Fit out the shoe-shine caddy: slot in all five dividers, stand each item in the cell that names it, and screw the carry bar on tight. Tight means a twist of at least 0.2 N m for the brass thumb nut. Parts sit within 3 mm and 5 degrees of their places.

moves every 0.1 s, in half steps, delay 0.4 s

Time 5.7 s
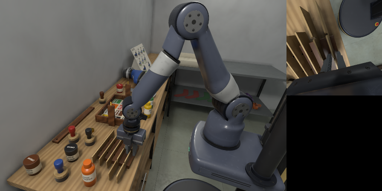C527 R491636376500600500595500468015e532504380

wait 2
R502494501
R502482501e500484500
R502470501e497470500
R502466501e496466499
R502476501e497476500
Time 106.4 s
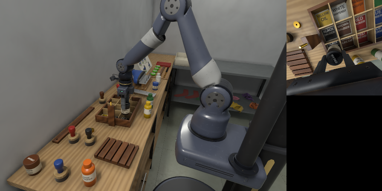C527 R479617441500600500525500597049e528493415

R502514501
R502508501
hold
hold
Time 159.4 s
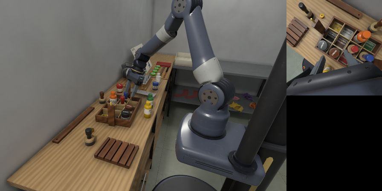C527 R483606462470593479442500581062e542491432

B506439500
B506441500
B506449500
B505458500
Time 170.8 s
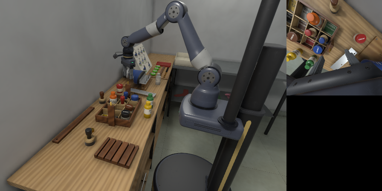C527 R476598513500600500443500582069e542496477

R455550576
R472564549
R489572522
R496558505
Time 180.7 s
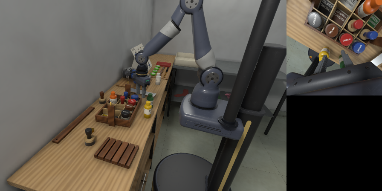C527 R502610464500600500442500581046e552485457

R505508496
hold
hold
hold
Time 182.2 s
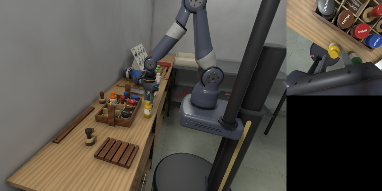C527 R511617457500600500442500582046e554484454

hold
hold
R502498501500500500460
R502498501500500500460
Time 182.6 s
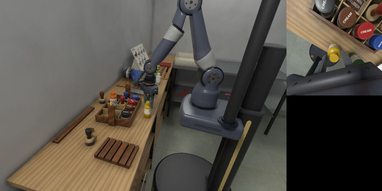C527 R511621457500600500443500582046e550486454

R502500501500500500460
R500500500500500500464
hold
hold
hold
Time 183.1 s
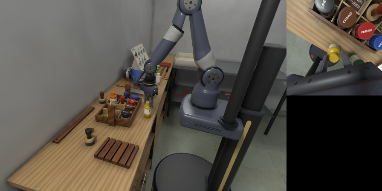C527 R511621457500600500443500582036e549487454

hold
R502478501
R502452501
R494426501
R481412499
R453422493
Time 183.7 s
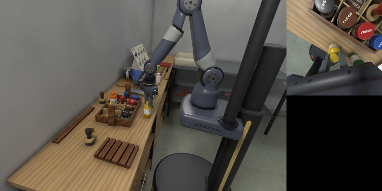C527 R511621457500600501443500582027e549487454

R425444487
R406464486
R401478487
R397486484
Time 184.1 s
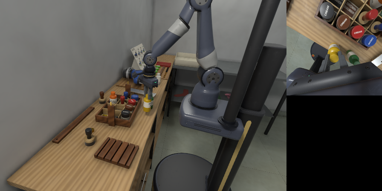C527 R509606457500600500443500582027e562481453

R397492484
R399494486
R396496486
R400500484
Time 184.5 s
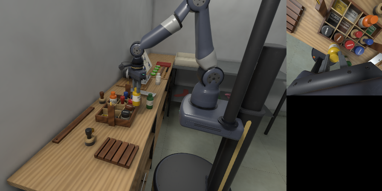C527 R491597454501600500443500582027e555484452

R402508485
R417520489
R434530492
R464530496
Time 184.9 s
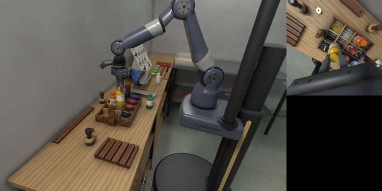C527 R468596451501600500442500582027e540492451

R487524498
R500514500
R502506501
hold
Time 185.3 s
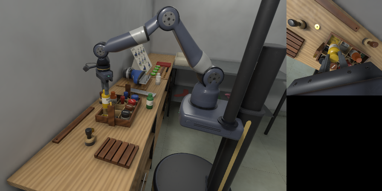C527 R449601448501600500442500582027e525505449

R503498502
hold
hold
hold
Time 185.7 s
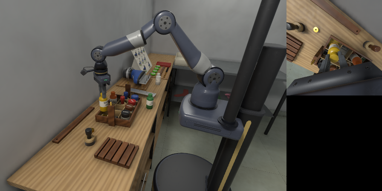C527 R447605447500600500442500582027e523507449

hold
hold
R504496501
hold
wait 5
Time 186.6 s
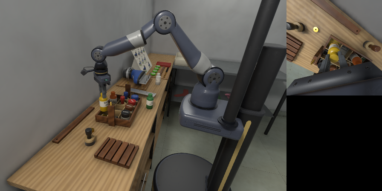C527 R448605448500600500442500582027e523507449

R504518501
R506538499
R503548500
R503544500
R503536502
R503524502500500503500
R502514501
R503504500
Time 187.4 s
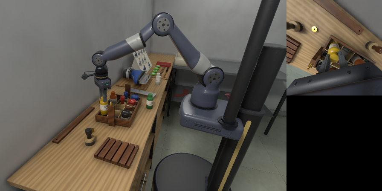C527 R448612447500600500442500582027e521510449

hold
hold
R503502500498500499512
hold
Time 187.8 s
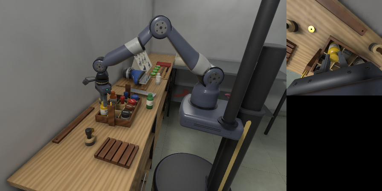C527 R448618447500600501443499582027e519512449

hold
hold
hold
hold
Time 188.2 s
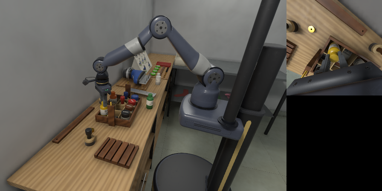C527 R448618447500600500442499582029e519512449

R503474502
R508450506500500500507
R533438519
R562442533
R581456545
R591476549
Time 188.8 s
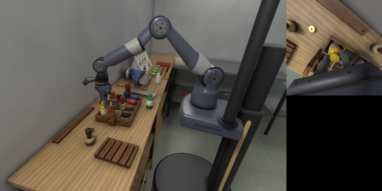C527 R448617447500600500442500582039e519512449

R595492550500500500500
R597498551
R597500551
R595500552
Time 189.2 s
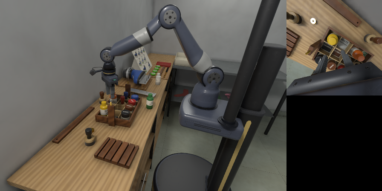C527 R459605453500600500442500582046e530500452

R595502552
R597504551
R597504551
R592506550
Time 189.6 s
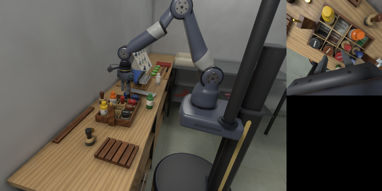C527 R479605464499600500442500582046e543490457

R585508547
R573512539
R550512527
R528512516
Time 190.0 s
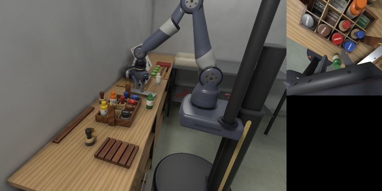C527 R500606476499600500443500582046e555484461

R512510507
R506508502
hold
hold
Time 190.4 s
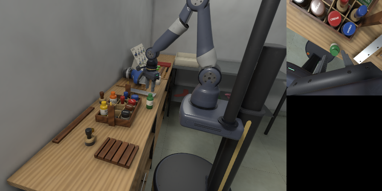C527 R515608484499600500443500582046e562482463

hold
hold
hold
R499500502
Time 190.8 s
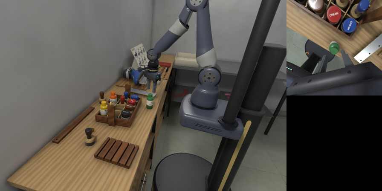C527 R517610485500600500443500582046e562482464

hold
R500500500
hold
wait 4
R500516500
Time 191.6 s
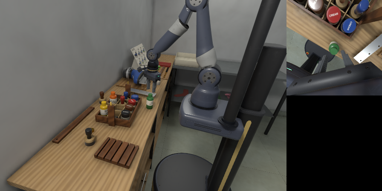C527 R516610485500600500443500582046e561482464

R498532499
R498540499498498499500
R500538500
R500528500
R501518498
R503510500
R502506501
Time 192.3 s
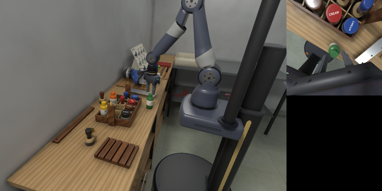C527 R516616485500600500442500581046e556485467

hold
hold
R500498500500500500460
R500498500500500500460
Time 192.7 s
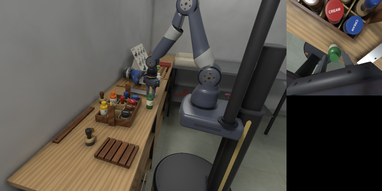C527 R516621484500600500442500581046e552487468

R502500501500500500460
R502500501500500500464
hold
hold
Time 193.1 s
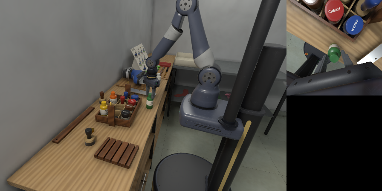C527 R516621485500600500442500581041e552487469

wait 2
R503476500
R500452500
R493424502
R482410504
R456416510
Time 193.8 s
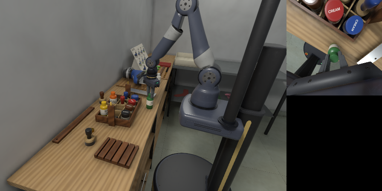C527 R516621485500600500442500581027e552487469

R428434517
R410454521500500500500
R403466524
R401474524
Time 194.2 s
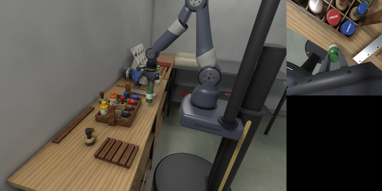C527 R514606485500600500442500581027e563482463

R399478523
R400482521
R399488523
R400500526
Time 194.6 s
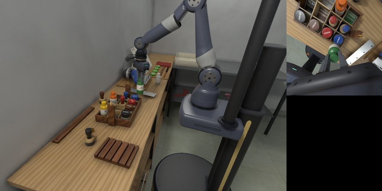C527 R496595489501600500442501581027e558484464

R407516522
R435542514
R468560506
R490552503
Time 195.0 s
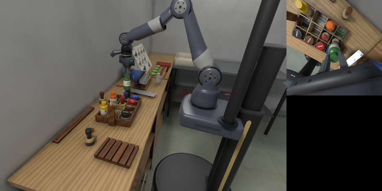C527 R474591494501600500442501581027e543492468

R502532501
R504516501
R503508500
R503502500
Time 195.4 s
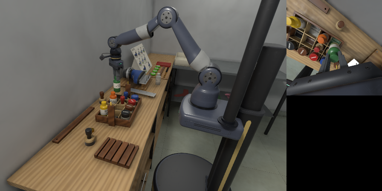C527 R459600497501600500442501581027e530503472

R503500500
hold
hold
hold
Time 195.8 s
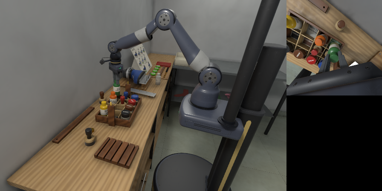C527 R459605497500600500442500581027e529505473

hold
R504496501
hold
hold
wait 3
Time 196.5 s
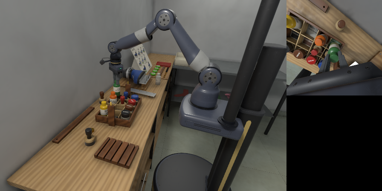C527 R459605498500600500442500581027e529505473

hold
R503518500
R504538501502500501500
R503548502
R502544501
R503534500
R503522500
R503512500
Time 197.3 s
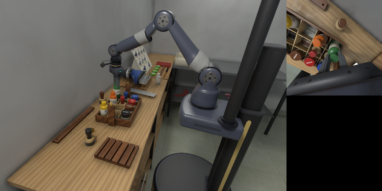C527 R459611498500600500442500581027e528506473

R502506501
hold
R502498501
R503498500
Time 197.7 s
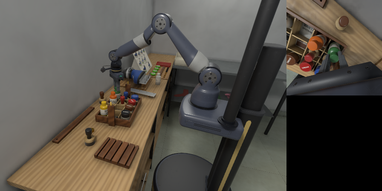C527 R459618498500600500442499581027e525510474

hold
R503500500500500500512
hold
hold
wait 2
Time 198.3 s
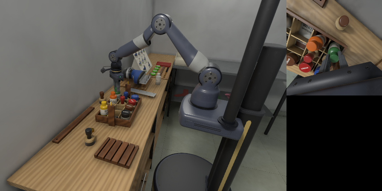C527 R459618498500600501442499581027e524510474

hold
R503472500
R503446502
R509420509
R521412523500500500507
R543428546
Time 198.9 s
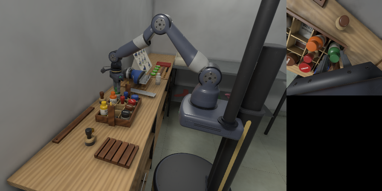C527 R459619498500600500442500581039e524510474

R561458569
R571482582
R575494584
R575502584
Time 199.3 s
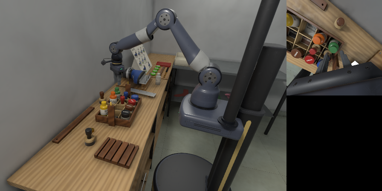C527 R461603500500600501442499581041e531503473

R573506583
R574508582
R574508582
R573508583
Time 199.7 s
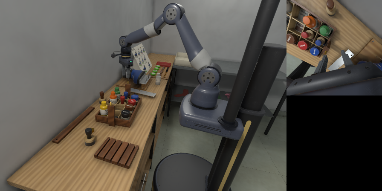C527 R475598516500600500442500581046e540498480

R571508582
R573508583
R575506584
R573506583500502500500
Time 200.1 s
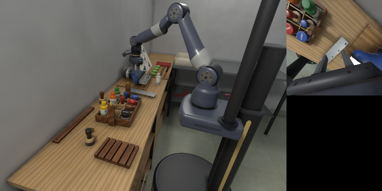C527 R491600535500600500442499581046e547497488

R571508582
R573508583
R573508583
R573508583
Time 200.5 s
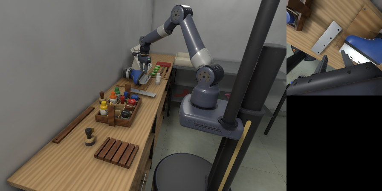C527 R507602553500600500442500581046e553499497

R570510581
R566514576
R558516567
R542516548
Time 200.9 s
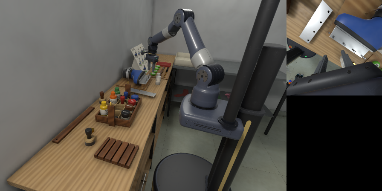C527 R523603571499600500443500582046e559503507

R526514529
R512510511
R503506502
hold
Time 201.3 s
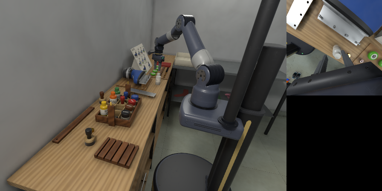C527 R537607588500600500442500582046e565510517

hold
R501498498
hold
hold
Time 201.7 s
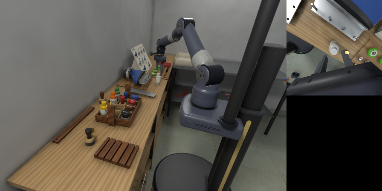C527 R540609592500600500442500582046e566513520

hold
R500498497
R498500496
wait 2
R501498498
hold
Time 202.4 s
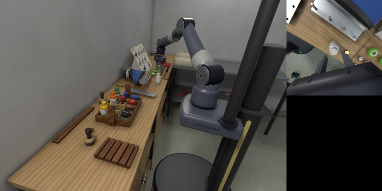C527 R540609592500600500443499582046e566513520

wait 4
R501514498
R504530498
R504540498498500499500
R503538500
R501530498
R501518498
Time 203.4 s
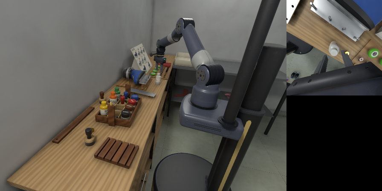C527 R540612592500600500443500582046e566514520

R501508498
R501504498
R501502498
hold
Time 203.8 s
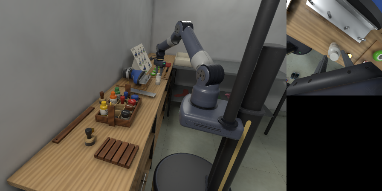C527 R541619592500600500443500582046e565518523

R501498498500500500460
R500498497500500500460
R500498497500500500460
R501498498500500500466
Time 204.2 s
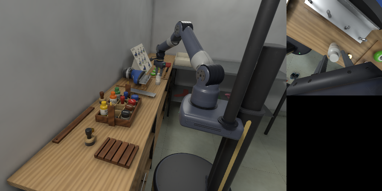C527 R541621592500600500443500582046e565519523

hold
hold
hold
hold
